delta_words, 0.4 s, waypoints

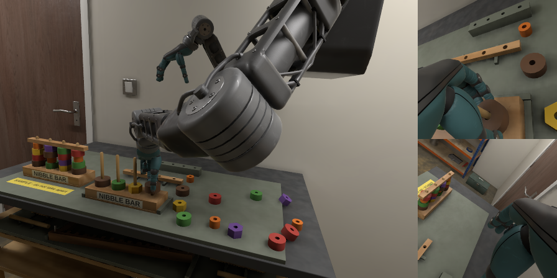R -143 -3 954, 0 100 0, -96 0 26, 96, tips 15 -12 123, 21 106 124, 4 106 125, -13 107 122. L -149 315 675, 4 99 -11, 25 -12 -96, 41, tips 15 -18 124, 24 -74 125, 6 -75 125, -10 -43 56. Base. Camera 400, 2 23 97, 100 -7 0

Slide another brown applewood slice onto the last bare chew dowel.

R right 0 L right 1 down 15 tipaway 0 open 13t500507500i500492500m500492500r500501502 B500500500
